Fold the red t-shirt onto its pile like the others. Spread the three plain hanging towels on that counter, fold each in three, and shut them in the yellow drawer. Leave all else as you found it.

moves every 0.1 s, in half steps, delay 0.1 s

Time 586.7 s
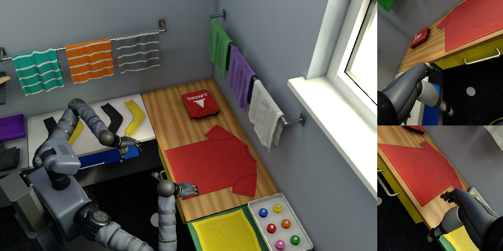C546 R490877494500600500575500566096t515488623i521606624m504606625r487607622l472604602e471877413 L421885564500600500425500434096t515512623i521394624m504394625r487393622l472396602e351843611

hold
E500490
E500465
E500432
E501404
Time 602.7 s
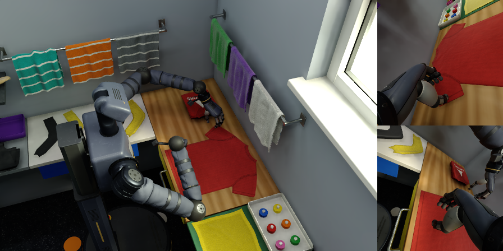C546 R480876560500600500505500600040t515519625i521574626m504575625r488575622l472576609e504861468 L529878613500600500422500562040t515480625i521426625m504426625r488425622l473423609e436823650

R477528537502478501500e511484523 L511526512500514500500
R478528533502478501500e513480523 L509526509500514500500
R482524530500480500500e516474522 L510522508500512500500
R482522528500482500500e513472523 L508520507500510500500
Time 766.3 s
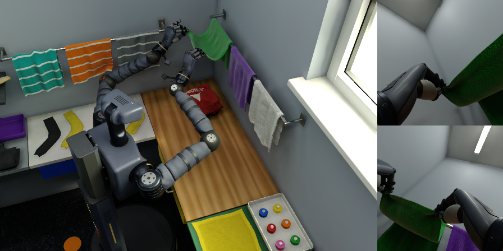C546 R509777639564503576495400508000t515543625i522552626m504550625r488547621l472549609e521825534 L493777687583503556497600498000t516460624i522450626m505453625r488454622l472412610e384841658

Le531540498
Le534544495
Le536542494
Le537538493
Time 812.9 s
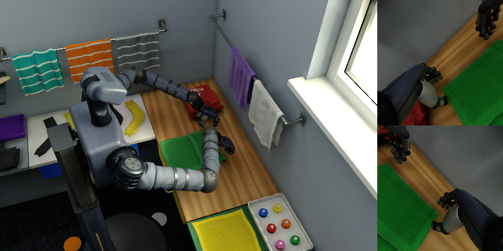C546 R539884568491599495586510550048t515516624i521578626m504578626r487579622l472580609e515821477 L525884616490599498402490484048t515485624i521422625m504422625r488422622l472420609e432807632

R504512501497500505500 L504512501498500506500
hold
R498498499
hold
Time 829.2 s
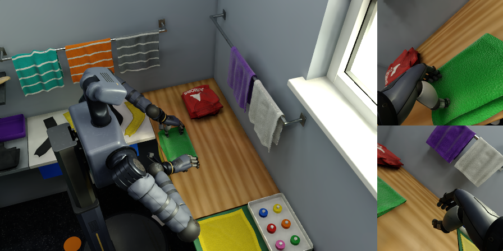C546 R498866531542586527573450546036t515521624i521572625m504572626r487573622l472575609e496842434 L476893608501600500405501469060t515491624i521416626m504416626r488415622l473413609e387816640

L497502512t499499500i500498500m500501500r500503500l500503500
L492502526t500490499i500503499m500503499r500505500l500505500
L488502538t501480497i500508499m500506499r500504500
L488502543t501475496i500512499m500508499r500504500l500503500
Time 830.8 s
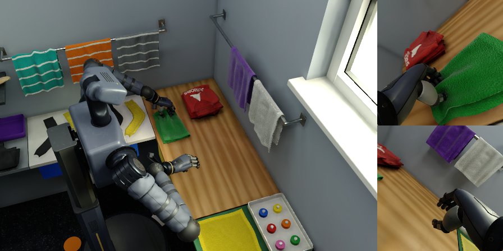C546 R498866531542586528573450546036t515521624i521572625m504572626r487573622l472575609e496842434 L464893648500600500405500468030t515475624i521428625m504431625r488434622l472432609e373802642

L484502548
L485502543
L487502537
L491502530
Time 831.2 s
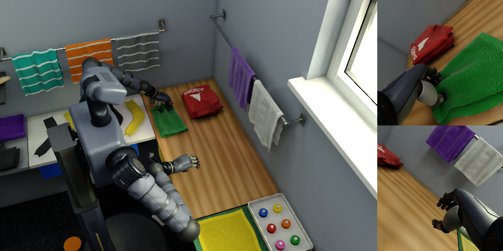C546 R498866531542586527573450546036t515521624i521572625m504572626r487573622l472575609e496842434 L460893658500600500405500468030t516475624i521429625m504431625r488436622l472433609e372800642

L495502518
hold
hold
hold
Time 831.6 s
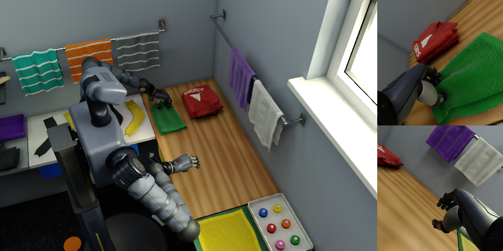C546 R498866531542586527573450546036t515521624i521572625m504572626r487573622l472575609e496842434 L459893662500600500405500468029t516475624i521430625m504432625r488436622l472433609e372799642

L500492500
L500480500501500498500
L500470500
L501462498502500497500
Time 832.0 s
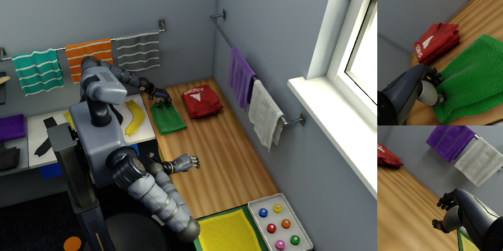C546 R498866531542586527573450546036t515521624i521572625m504572626r487573622l472575609e496842434 L459891663501600500405501468029t516475624i521429625m504431625r488436622l472433609e371798642

L502456494504500491500t499509501i500493500m500491500r500486500l500487500
L504452491506500485500t499516501i500486500m500484500r500485500l499481500
L515452479507500478500r500488500l500484500
L524452465508500474500r500490500
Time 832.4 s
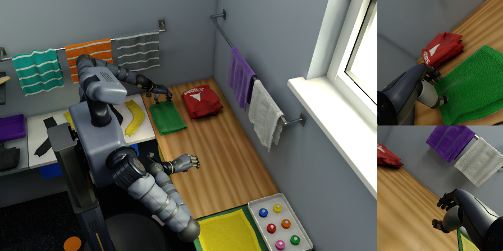C546 R498866531542586527573450546036t515521624i521572625m504572626r487573622l472575609e496842434 L460881661509599504406510468052t515486625i521419625m504420625r488423622l471417610e365795641

L533452452506500473500
L541454448508500474500
L541460451507500478500
L537466457505500482500
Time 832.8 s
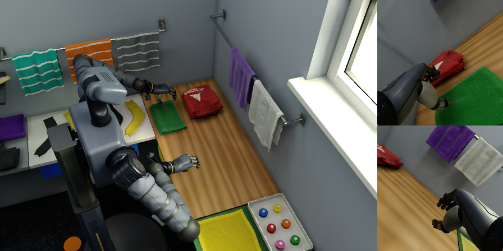C546 R498866531542586527573450546036t515521624i521572625m504572626r487573622l472575609e496842434 L468870651529595510410530470060t515491625i521416625m504416625r488415622l472413610e362793640

L521478476503500488500
L506494492
hold
L500500500
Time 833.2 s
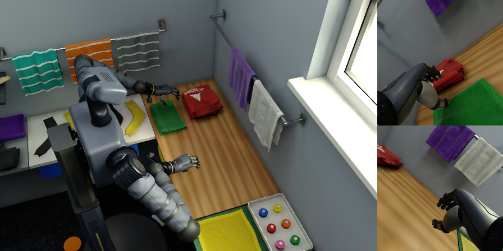C546 R498866531542586527573450546036t515521624i521572625m504572626r487573622l472575609e496842434 L472866647535593513412537470060t515491625i521416625m504416625r488415622l472413610e363794640

hold
R500498500
Re505512506 L500498500e496508499
Re509522508 Le491516499
Re510526510 Le489520498
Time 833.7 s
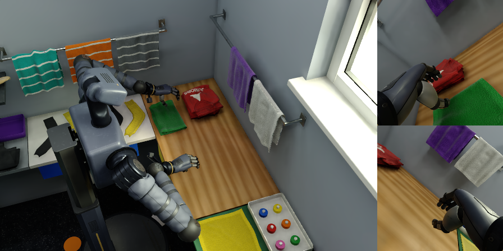C546 R498866531542587527573450546036t515521624i521572625m504572626r487573622l472575609e497842434 L472866647535593512412537470060t515491625i521416625m504416625r488415622l472413610e362795640

Re508526510 Le489518498
Re508526510 L500500500e492518497
R500500500e506522509 Le492516497
R500502500e504514505 L500500500
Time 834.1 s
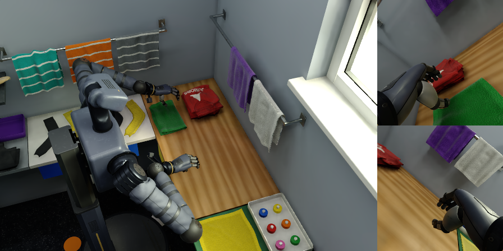C546 R498866531542587527573450546036t515521624i521572625m504572626r487573622l472575609e499848436 L472866647535593512412537470060t515491625i521416625m504416625r488415622l472413610e360799640

hold
hold
hold
hold
R505494506501500496500t500495500i500505500m500505500r500505500l500505500 L506496495501500496500
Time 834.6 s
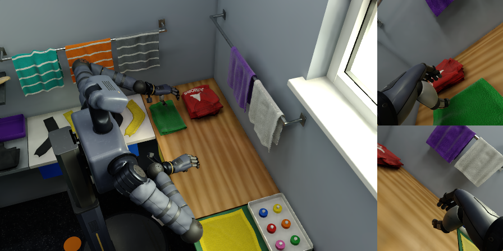C546 R498866531542586527573450546036t515521624i521572625m504572626r487573622l472575609e499850437 L472866647535593512412537470060t515491625i521416625m504416625r488415622l472413610e360800639

R511488515501500491500t500488500i500512500m500512500r500512500l500512500 L511490491504498491500
R514486519502500489500 L515484489505498486500
R516484518503500488500 L519482486505498486500
R520482521505498486500 L520484485506498485500
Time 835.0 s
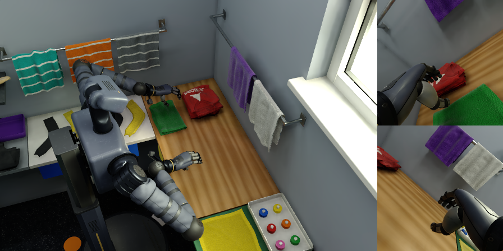C546 R500864534548583529570445546058t515511625i521583625m504583626r487584622l472586609e500850439 L475864645542590515415545470060t515491625i521416625m504416625r488415622l472413610e360801639

R520480524505498486500 L520482485507498483500
R521480526505498486500 L522480486507498483500
R522480527504500483500e513492521 L525480485508498481500
R524478529505500482500e514490522 L527480482507498478500
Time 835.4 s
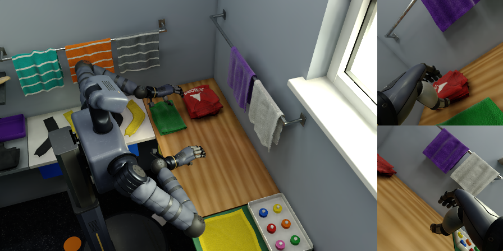C546 R505859540556577532562436545060t515509624i521584625m504584626r487585622l472586609e502850442 L480859642553582520422557472060t515491625i521416625m504416625r488415622l472413610e362803640

R526476530505498482500 L530478481507498478500
R527476531505498482500 L531476483507498478500
R527474531506498480500 L533474484509498477500
R529474532506498480500 L535474485510496475500
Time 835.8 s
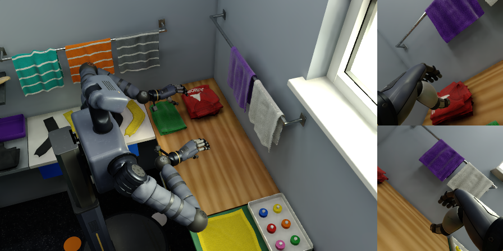C546 R512853547566566535552426542060t515509624i521584625m504584626r487585622l472586609e504848447 L487853638565571526434570474060t515491625i521416625m504416625r488415622l472413610e367808641

R532476531505498479500 L536476483510496475500
R533474533506498477500e515486520 L536476483510498475500
R532474534507498478500e515484520 L537474484510498475500
R532474534509496477500e513486516 L539474485511496473500
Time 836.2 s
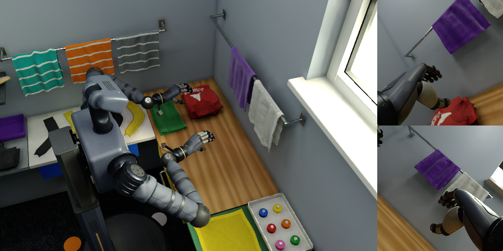C546 R519847554576553539538417540060t515509624i521584625m504584626r487585622l472586609e507846451 L496847635577555532449583479060t515491625i521416625m504416625r488415622l472413610e374815642

R533474533508496474500e513486513 L542474485512496472500
R535476531510494471500 L542476485515496471500
R535476531511492469500 L541476487516494470500
R535476531510492468500 L542478488516494470500
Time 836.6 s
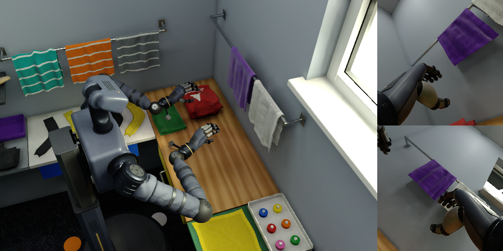C546 R527841562583533545518408534060t515509624i521584625m504584626r487585622l472586609e510843455 L505841632585534539469594487060t515491625i521416625m504415625r488415622l472413610e384825641

R533478530510492468500 L542478488515496471500
R534478528510492471500 L543478491515496471500
R532478527510492471500e513480521 L542478492515494471500
R532480527509492472500 L542480492514494473500
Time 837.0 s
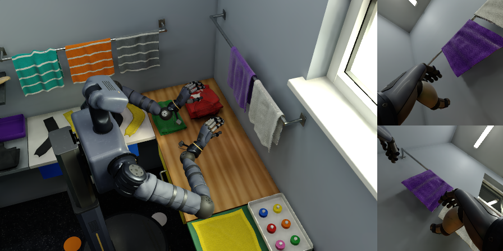C546 R535834569585509551494404528060t515509624i521584625m504584626r487585622l472586609e511840458 L515835630589509545492600497060t515491625i521416625m504415625r488415622l472413610e396835636

R534480525509492472500 L542482492513496475500
R531480526508492474500 L539482493513496475500
R527482524509494477500 L538482494513496477500
R527484521509494477500 L535484495512496479500
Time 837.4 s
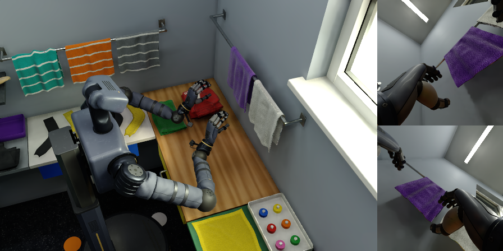C546 R542829575582488556472406520060t515509624i521584625m504584626r487585622l472586609e514837464 L524829628587486548511599507060t515491625i521416625m504415625r488415622l472413610e409841631

R527486521507494478500 L534484497510498478500
R525484520506494480500 L531486497511498481500
R523486516505496482500 L529486496509496484500
R520488514506496485500 L528488498507496486500
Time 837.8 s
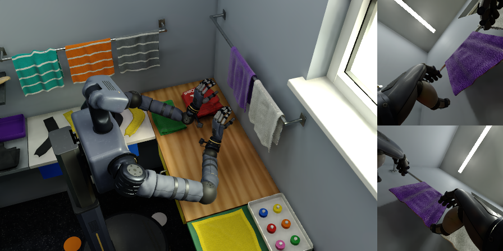C546 R547825580576472559456411513060t515509624i521584625m504584626r487585622l472586609e514834472 L531826628582469548526595516060t515491625i521416625m504415625r488415622l472413610e422843625

R515490513506496487500 L523490499506498487500
R512494508503498492500 L513494499503500492500
hold
hold
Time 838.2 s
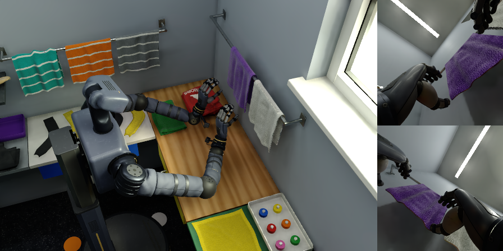C546 R551823582572464559449414510060t515509624i521584625m504584626r487585622l472586609e514833477 L535824627579461548533592520060t515491625i521416625m504416625r488415622l472413610e430843620

hold
R515500503 L512500503
R530500509 L526500508
R540498513 L534498511500498500500
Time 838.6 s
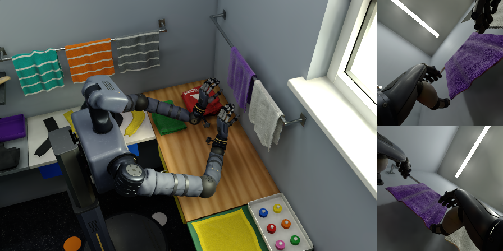C546 R552823582572464559449414510060t515509624i521584625m504584626r487585622l472586609e514833478 L537823628579461548533592520060t515491625i521416625m504416625r488415622l472413610e431843619

R541498514500502500500 L535498512
R535498512 L534496511501500498500
R530496509501500498500 L530494509
R526494508 L524494507
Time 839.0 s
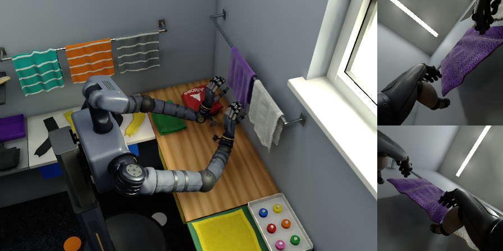C546 R561823585572464559449415510060t515509624i521584625m504584626r487585622l472586609e513831484 L545823630578460548534592521060t515491625i521416625m504416625r488415622l472413610e439841614

R520492506 L520492506501500498500
R514490505499500497500 L514492505
R508490503 L509492504
L504496501
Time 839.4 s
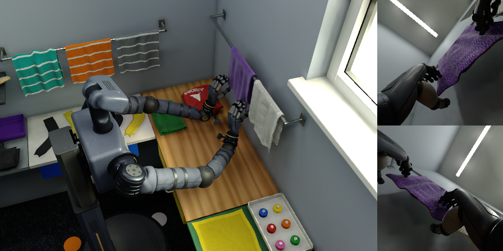C546 R565821587571462559447416509060t515509624i521584625m504584626r487585622l472586609e512830489 L549821632578459548535591521060t515491625i521416625m504416625r488415622l472413610e445838610

hold
R501500498
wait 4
Rt500506500i500494500m500495500r500495500l500494500 Lt500496500i500505500m500505500r500505500l501504500
hold
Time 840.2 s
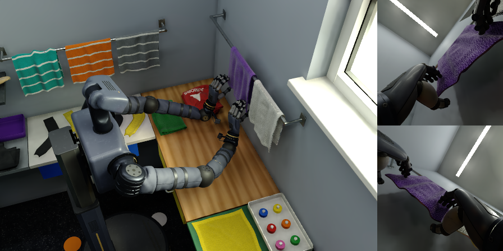C546 R565821587571462559447416510060t515509624i521584625m504584626r487585622l472586609e512830489 L549821632578459548535591521060t515491625i521416625m504416625r488415622l472413610e445838610

Rt500506500i500495500m500495500r500495500l500495500 Lt500496500i500505500m500505500r500505500l500503500
Rt500504500i500495500m500494500r500495500l500495500 Lt500496500i500505500m500505500r500505500l500503500
Rt500504500i500495500r500495500l500495500 Li500505500m500505500r500505500l500503500
Rt500504500i500496500m500494500r500495500l500495500 Lt500496500i500505500m500505500r500506500l500503500
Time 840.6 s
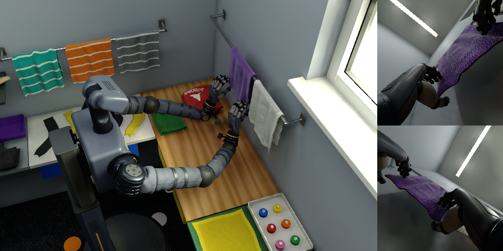C546 R565821587571462559447416510047t515516625i521577625m504578626r487579622l472579609e512830489 L549821632578459548535591521049t515486625i521422625m504422625r488421622l473418610e445838610

Rt500504500i500496500m500494500r500495500l500495500 Lt500496500i500505500m500505500r500506500l500503500
Rt500504500i500496500m500494500r500495500l500495500 Lt500495500i500505500m500505500r500506500l500503500
Rt500504500i500496500m500494500r500495500l500495500 Lt500495500i500505500m500505500r500506500l500503500
Rt500505500i500496500m500494500r500495500l500495500 Lt500495500i500505500m500505500r500506500l500503500
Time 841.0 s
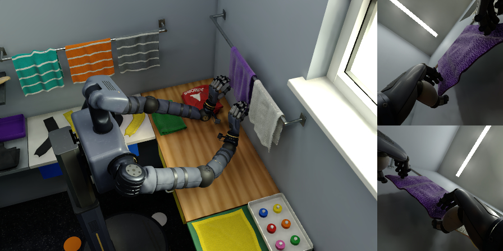C546 R565821587571462559447416510035t515521625i521571625m504570626r487572622l472572609e512830489 L549821632578459548535591521038t515482625i521429625m504429625r488429622l473423610e445838610

Rt500505500i500496501m500494500r500495500l500495500 Lt500495500i500505500m500505500r500506500l500503500
Rt500505500i500496501m500494500r500495500l501495500 Lt500494500i500505500m500505500r500506500l500503500
Rt500505500i500495500m500494500r500495500l501495500 Lt500494500i500505500m500505500r500506500l500504500
Rt500505500i500492500m500494500r500495500l500495500 Lt500494500i500505500m500505500r500506500l500504500
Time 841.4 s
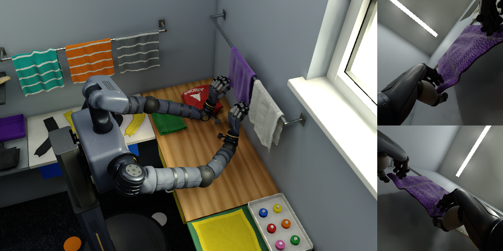C546 R565821587571462559447416510023t515526625i521566626m504562626r487566622l472566609e512830489 L549821632578459548535591521025t515475625i521435625m504435625r488437622l472426610e445838610

Rt500505500m500494500r500495500l500495500 Lt500494500i500505500m500505500r500506499l500504500
Rt500505500i500493500m500494500r500495500l500495500 Lt500494500i500505500m500505500r500506499l500505500
Rt500506499i500492499m500494499r500494500l500495500 Lt500494500i500505500m500505500r500506500l500505500
Rt500506499i500492499m500494499r500494500l500495500 Lt500494500i500506500m500505500l500506500
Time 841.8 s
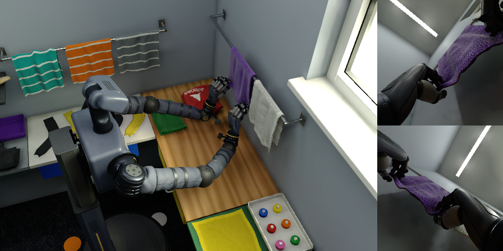C546 R565821587571462559447416510009t515532625i521558626m504555626r487559622l472559609e512830489 L549821632578459548535591521012t515468625i521441626m504441625r488444621l472432610e445838610

Rt500505500i500493499m500494500r500494500l500495500 Lt500493500i500506500m500505500r500505500l500506500
Ri500494499m500495500r500494500l500495500 Lt500493499i500507499m500505500r500505500l500506500
Rt500506500r500494500l500495500 Lt500491499i500507498m500506499r500504500l500506500
Rt500510497i499494498m500496498 Lt500493499i500507498m500507499l500506500
